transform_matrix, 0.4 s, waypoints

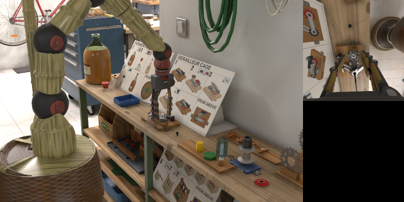R 493 235 73, 0 0 -100, -95 -32 0, 56. Base. Camera 155 -1301 708, 17 92 -35, 98 -19 -1
matrix: 0.323 -0.947 0.000 0.493 -0.947 -0.323 0.001 0.235 -0.001 0.000 -1.000 0.073; gripper: 0.056
base: 0.000 0.000 0.000

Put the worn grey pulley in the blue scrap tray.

matrix: 0.345 -0.939 0.007 0.493 -0.939 -0.345 -0.002 0.236 0.004 -0.006 -1.000 0.059; gripper: 0.016
